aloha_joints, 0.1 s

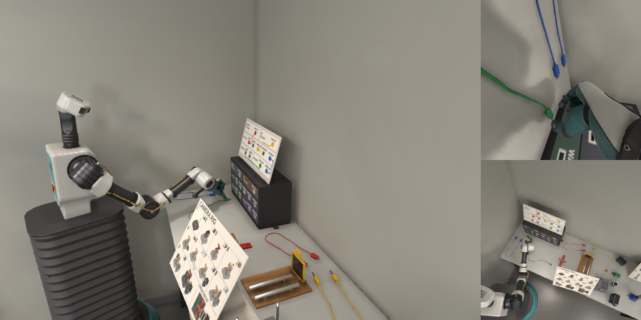R joints 42 -5 75 19 -65 -85, 709 -141 37, 64 -23 -73, 33 94 0, 17, tips 15 25 124, 15 69 126, 7 44 74, -10 41 66, -21 39 59. Torso joints 317. Base. Camera -176 -1496 824, 56 76 -33, 80 -60 -2
[0.741, -0.092, 1.302, 0.339, -1.132, -1.477, 0.18, 0.015, 0.025, 0.124, 0.015, 0.069, 0.126, 0.007, 0.044, 0.074, -0.010, 0.041, 0.066, -0.021, 0.039, 0.059, 0.317, 0.000, 0.000, 0.000]

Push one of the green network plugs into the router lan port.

[0.737, -0.099, 1.349, 0.325, -1.173, -1.460, 0.18, 0.015, 0.024, 0.124, 0.015, 0.069, 0.126, 0.007, 0.044, 0.074, -0.010, 0.041, 0.065, -0.021, 0.039, 0.060, 0.317, 0.000, 0.000, 0.000]
